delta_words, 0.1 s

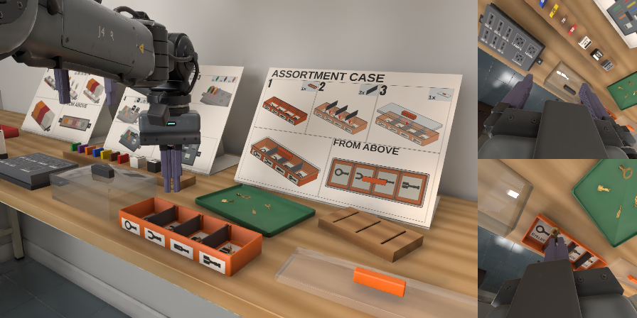R -109 206 568, 0 100 0, 98 0 20, 4. L -324 88 768, 0 100 0, 100 0 -9, 94. Base. Camera 281, 1 27 96, 100 -2 0

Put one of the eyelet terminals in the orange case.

R left 30 down 13 near 2 cw 6 close 4 L right 0 tipaway 0 B500500500
